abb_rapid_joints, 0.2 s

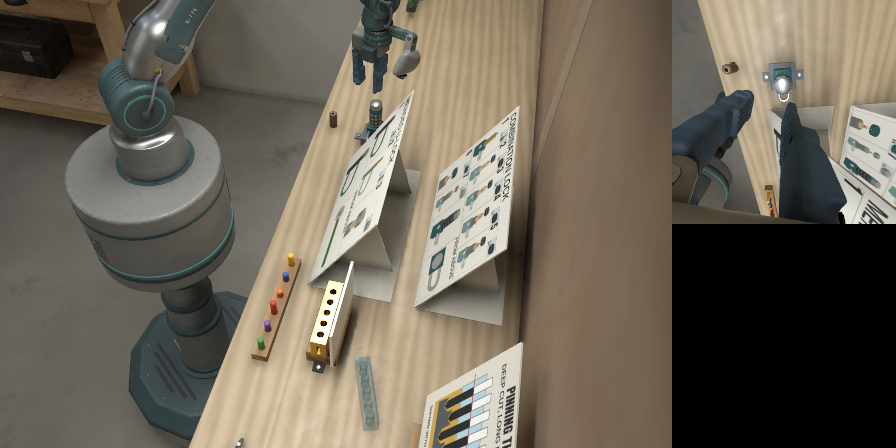R joints 10 37 98 0 44 153, 595 -101 200, 1 0 -100, 29 -96 1, 38. Torso joints 304. Base. Camera -266 -1049 1200, 39 51 -77, 78 -62 -1
MoveAbsJ [10.1,37.1,98.3,-0.3,44.0,153.1], vmax, fine, tool0;
g_MoveTo 37.7;
Set_torso [303.7];
Set_base [0.0,0.0,0.0];

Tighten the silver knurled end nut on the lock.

MoveAbsJ [10.0,32.5,101.5,-0.3,45.7,153.1], vmax, fine, tool0;
Set_base [0.0,-0.2,0.0];
